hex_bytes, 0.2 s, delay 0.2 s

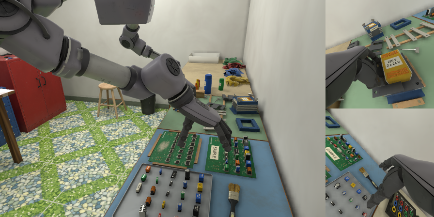R 101 316 495, 0 100 0, 100 0 -1, 96, tips 15 -12 123, 26 105 124, 5 106 125, -16 106 122, -40 102 103. L 155 490 1260, -5 96 -26, -99 -2 11, 20, tips 15 -23 124, 23 -71 126, 5 -45 63, -12 -43 56, -28 -40 51. Base. Camera 1316, -1 40 92, 100 2 0

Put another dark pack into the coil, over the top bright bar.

800800800800800800000800800800800800800800800800800800800800800800800800800800800800BBE7FD8388008027C780180080780F7FF807814800800800800800800
